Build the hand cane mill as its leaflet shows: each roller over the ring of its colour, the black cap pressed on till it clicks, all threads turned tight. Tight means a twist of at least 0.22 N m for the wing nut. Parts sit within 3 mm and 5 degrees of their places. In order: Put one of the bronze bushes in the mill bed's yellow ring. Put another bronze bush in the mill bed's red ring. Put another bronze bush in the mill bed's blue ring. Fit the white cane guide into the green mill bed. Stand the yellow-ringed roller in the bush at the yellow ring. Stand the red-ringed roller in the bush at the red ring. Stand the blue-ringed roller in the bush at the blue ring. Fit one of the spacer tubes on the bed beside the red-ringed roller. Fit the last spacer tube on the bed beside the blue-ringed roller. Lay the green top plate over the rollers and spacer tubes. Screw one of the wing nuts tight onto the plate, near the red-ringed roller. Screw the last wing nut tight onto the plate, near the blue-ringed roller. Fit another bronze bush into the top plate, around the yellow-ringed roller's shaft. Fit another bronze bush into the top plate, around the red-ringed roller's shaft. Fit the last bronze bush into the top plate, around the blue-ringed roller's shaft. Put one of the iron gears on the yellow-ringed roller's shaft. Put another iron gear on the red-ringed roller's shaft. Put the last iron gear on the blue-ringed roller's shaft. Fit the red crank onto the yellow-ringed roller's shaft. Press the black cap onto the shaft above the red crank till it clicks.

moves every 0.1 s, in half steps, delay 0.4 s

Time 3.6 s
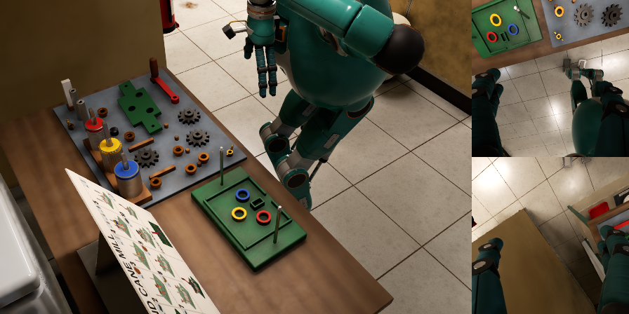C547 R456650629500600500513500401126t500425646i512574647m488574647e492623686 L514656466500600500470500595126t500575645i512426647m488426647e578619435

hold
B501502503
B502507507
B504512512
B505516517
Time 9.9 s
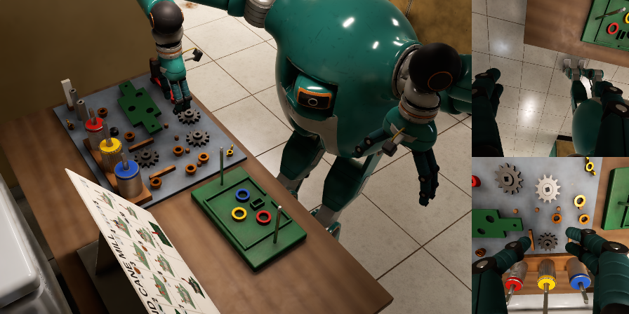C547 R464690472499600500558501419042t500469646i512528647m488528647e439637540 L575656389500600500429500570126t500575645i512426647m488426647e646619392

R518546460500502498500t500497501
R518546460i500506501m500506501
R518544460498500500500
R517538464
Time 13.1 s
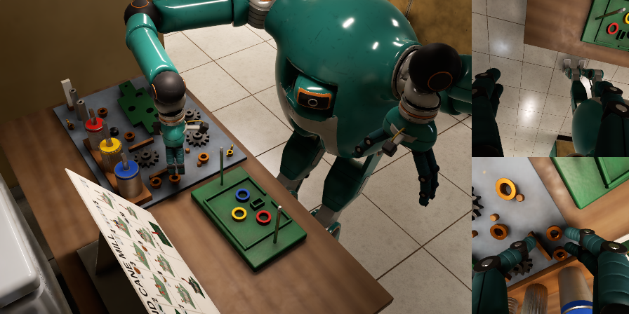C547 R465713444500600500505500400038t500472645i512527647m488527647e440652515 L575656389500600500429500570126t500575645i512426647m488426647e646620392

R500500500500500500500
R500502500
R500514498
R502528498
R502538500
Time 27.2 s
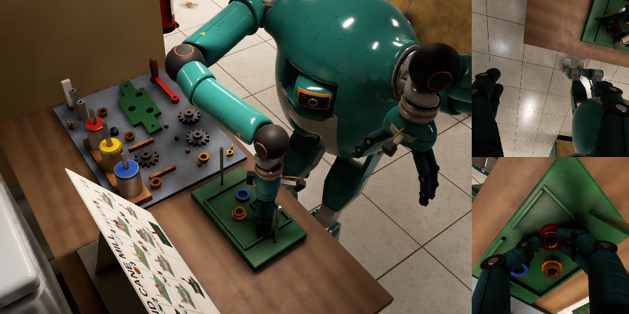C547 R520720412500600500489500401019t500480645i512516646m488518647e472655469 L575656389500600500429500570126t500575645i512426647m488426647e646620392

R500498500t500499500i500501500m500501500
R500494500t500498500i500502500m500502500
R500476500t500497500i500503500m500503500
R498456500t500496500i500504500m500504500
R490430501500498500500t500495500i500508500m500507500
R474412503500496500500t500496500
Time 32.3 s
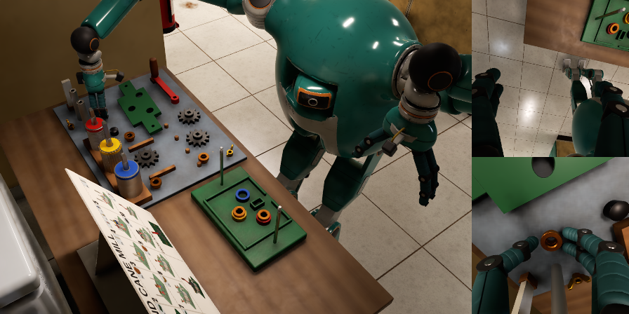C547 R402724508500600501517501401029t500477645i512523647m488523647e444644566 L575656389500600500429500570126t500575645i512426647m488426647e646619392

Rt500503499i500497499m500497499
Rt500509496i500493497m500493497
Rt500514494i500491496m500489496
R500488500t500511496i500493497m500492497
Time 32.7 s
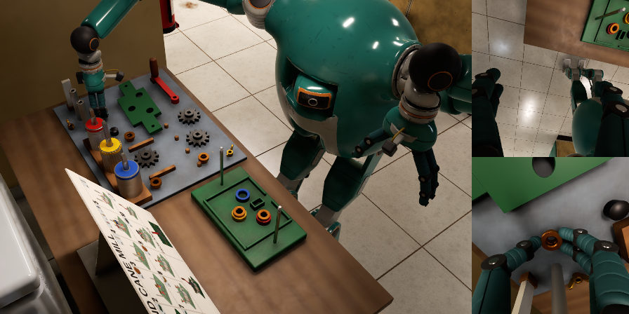C547 R402724508500600501517501401022t500480646i512519647m488520647e444644566 L575656389500600500429500570126t500575645i512426647m488426647e646619392

R500464500i500492498m500492498
R504438498500498500500i500492497e505472506
R507418493500494500500t500511496m500491497e509468505
R528418473500484500500i500491497e504474500
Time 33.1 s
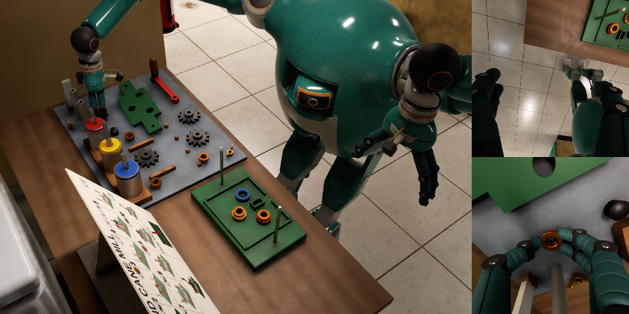C547 R402724508500600501517501401019t500481645i512517646m488519646e444644566 L575656389500600500429500570126t500575645i512426647m488426647e646619392

R559438442500468500500
R580458416500458500500t500512496i500490497m500490497
R587476407502456500500
R587484403502456500500t500513495
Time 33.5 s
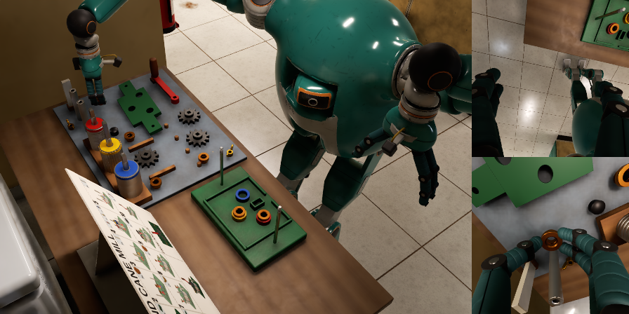C547 R405708506500600501523501403019t500481645i512517646m488519646e445638567 L575656389500600500429500570126t500575645i512426647m488426647e646619392

R587490401500456498500t500514495m500489497e477514426
R587494401500456498500i500489496e480512420
R585498399500456500500m500489496e483516409
R582498397498456500500t500514494e488518403
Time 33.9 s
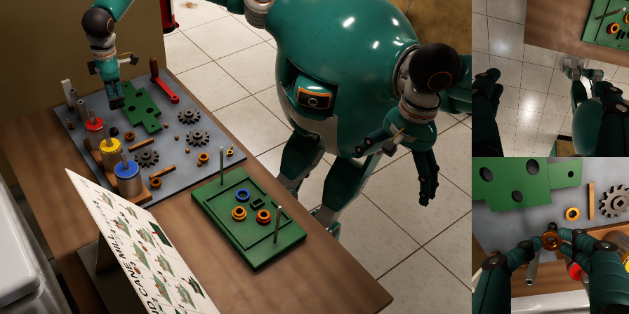C547 R423701486499600501553501415019t500481645i512517646m488518646e442639558 L575656389500600500429500570126t500575645i512426647m488426647e646619392

R585508399500456498500e496522394
R583504399500456498500e505514389
R585508399500456498500
R589512403498456500500
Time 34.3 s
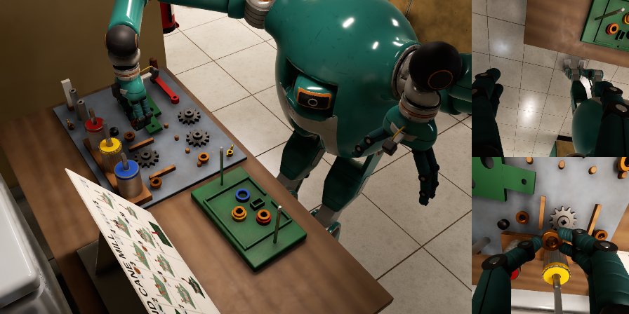C547 R442701464499600501578501438019t500482645i512517646m488518647e438643538 L575656389500600500429500570126t500575645i512426647m488426647e646620392

R593510408498456500500
R601508420498456500500
R612508437500456500500
R618508458500456500500e541504424
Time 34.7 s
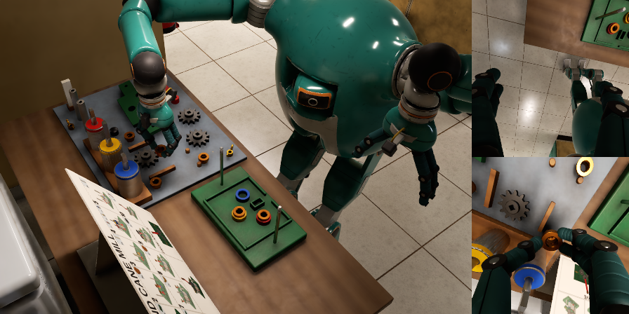C547 R461702442500600501595501467019t500482645i512517646m488518647e441647513 L575656389500600500429500570126t500575645i512426647m488426647e646619392

R625512482498456498500e538504436
R615520501498460498500e531510451
R594534511500464500500
R565540512500472500500
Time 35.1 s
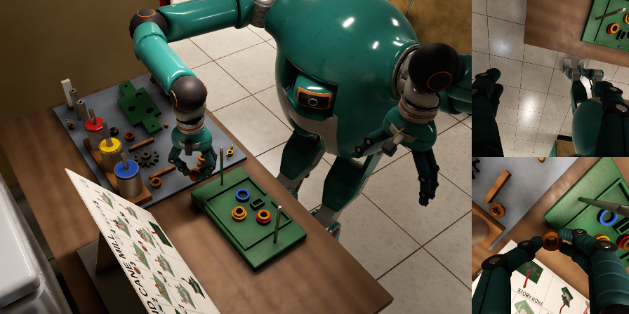C547 R485704427499600501600501501019t500482645i512517646m488518646e449649493 L575656389500600500429500570126t500575645i512426647m488426647e646619392

R537542508500480498500
R515532505500488498500
R502516502
hold
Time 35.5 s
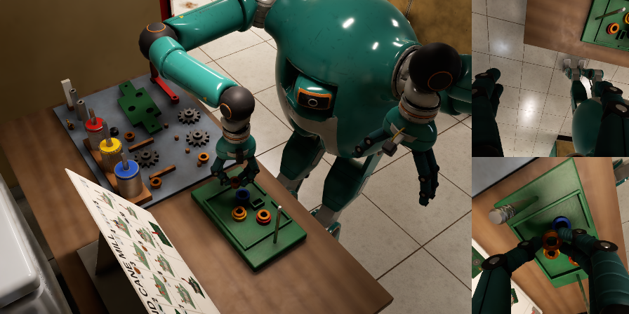C547 R506711429499600500596501528019t500482645i512517646m488518646e456652484 L575656389500600500429500570126t500575645i512426647m488426647e646620392

R500500500500500500500
hold
hold
R498502498
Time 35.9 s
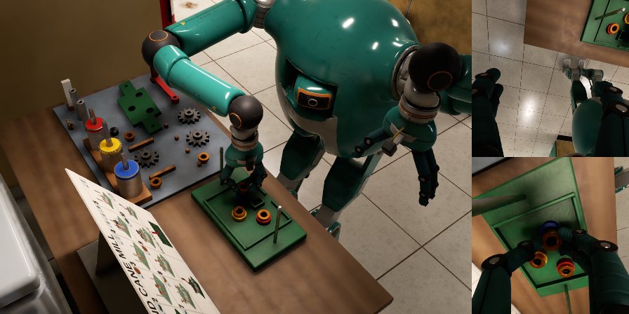C547 R508715429500600500594500533019t500482645i512517646m488518646e456655484 L575656389500600500429500570126t500575645i512426647m488426647e646620392

R498506498
R500508500
R500510500
R500510500
R500510500
R500508500
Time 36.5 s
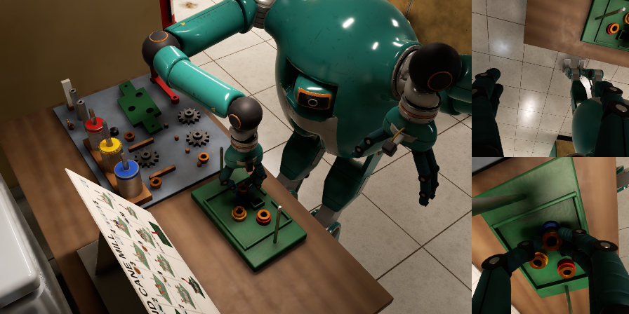C547 R507716429500600500594500533019t500482645i512517646m488518646e456656484 L575656389500600500429500570126t500575645i512426647m488426647e646620392

R500508500
R500508500
R500508500
hold
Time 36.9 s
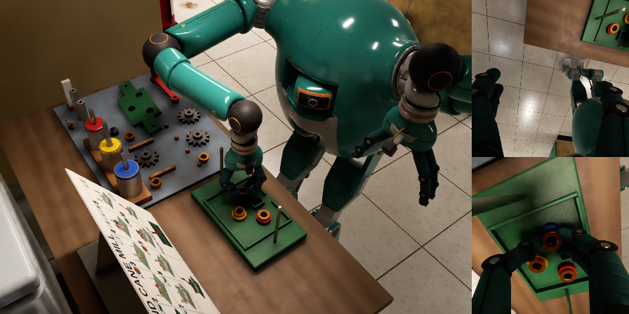C547 R507718429500600500594500533019t500482645i512517646m488518646e456657484 L575656389500600500429500570126t500575645i512426647m488426647e646620392

hold
R500500500t500507497i500494498m500494498
Rt500501500i500500501m500500501
R500498500t500499500i500502500m500502500
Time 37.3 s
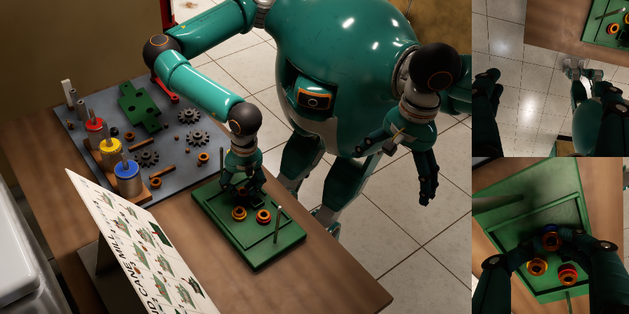C547 R507720429500600500594500533019t500482645i512517646m488518646e456658484 L575656389500600500429500570126t500575645i512426647m488426647e646620392

R500494500t500498500i500503500m500503500
R500476500t500497499i500504499m500504499
R496454498t500493500i500508500m500507500
R478434496500508500500m500506500
R455422492500516500500m500504500
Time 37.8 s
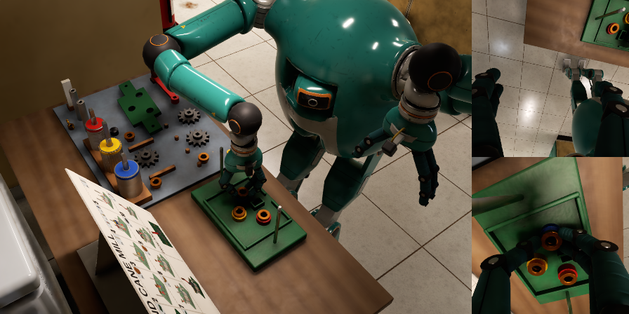C547 R507719429500600500594500533023t500479645i512519647m488521647e456658484 L575656389500600500429500570126t500575645i512426647m488426647e646620392

R427414491500524500500
R407412495500528500500e476446539
R396418508500528500500e473448549
R392426523500528500500t500499500
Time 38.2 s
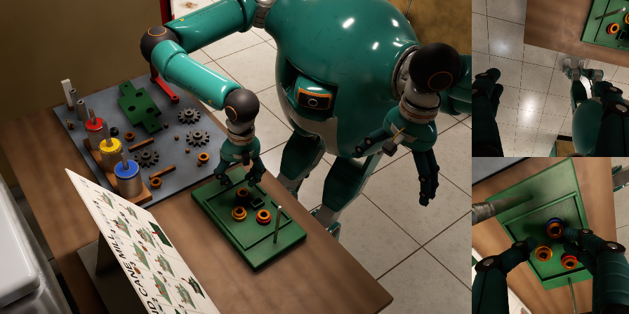C547 R502706428500600500596500527036t500473645i512526647m488527647e454650485 L575656389500600500429500570126t500575645i512426647m488426647e646620392

R390446543502528500500
R389460559500528500500
R391478573500528500500
R396492583500528502500e472490599
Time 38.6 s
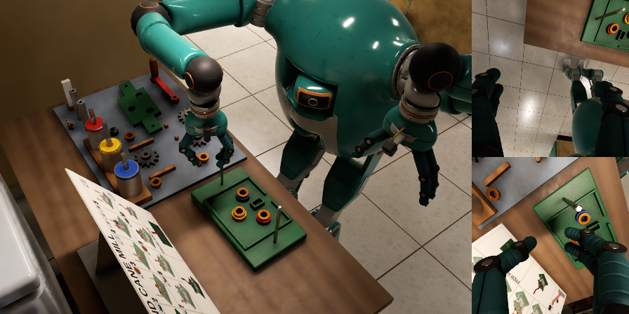C547 R480688430500600500600500506037t500472645i512527647m488527647e448640496 L575656389500600500429500570126t500575645i512426647m488426647e646619392

R400502588500528502500e478492603
R400508590502530500500e486496600
R403514592502530500500
R405516592500528500500
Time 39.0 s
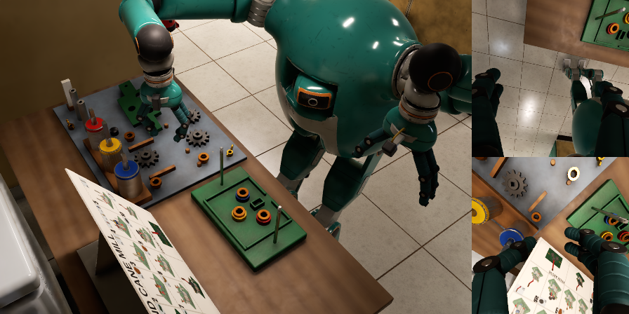C547 R456682445500600500599500485038t500472645i512527647m488527647e441637517 L575656389500600500429500570126t500575645i512426647m488426647e646619392

R405520592500528500500
R403520592500528502500
R402520590500528502500
R404520590500528500500e514492559
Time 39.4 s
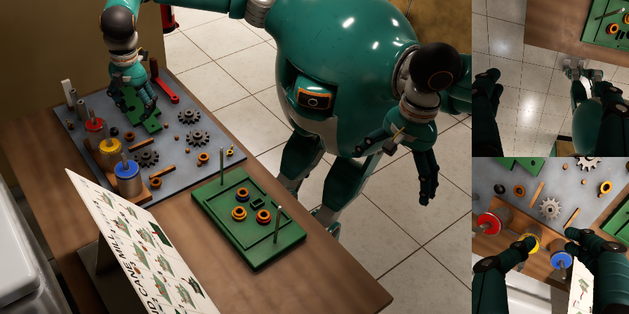C547 R437684463500600500594500466038t500472645i512527647m488527647e439637534 L575656389500600500429500570126t500575645i512426647m488426647e646620392

R402520588500528500500e512492545
R400520586502530500500
R400522586502530500500
R402520582500528502500
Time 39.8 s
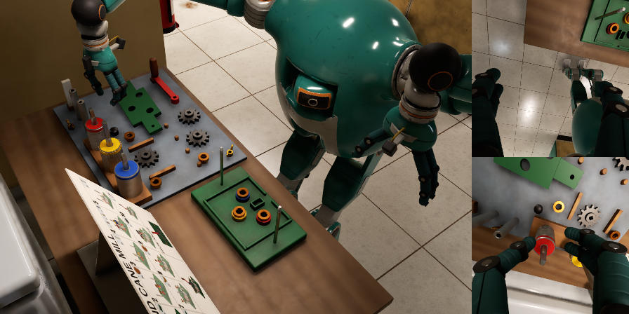C547 R413689485500600500583499444038t500472645i512527647m488527647e441637555 L575656389500600500429500570126t500575645i512426647m488426647e646620392

R413518573500524502500
R425516560500520502500
R442512544500516502500
R459508530500512502500
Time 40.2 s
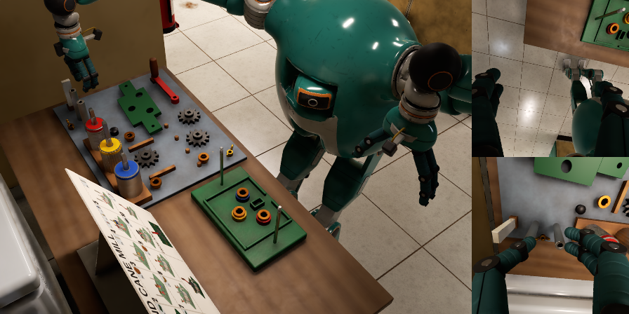C547 R394693502501600500570499429038t500472645i512527647m488527647e442638559 L575656389500600500429500570126t500575645i512426647m488426647e646620392

R479504514
hold
hold
R500500500
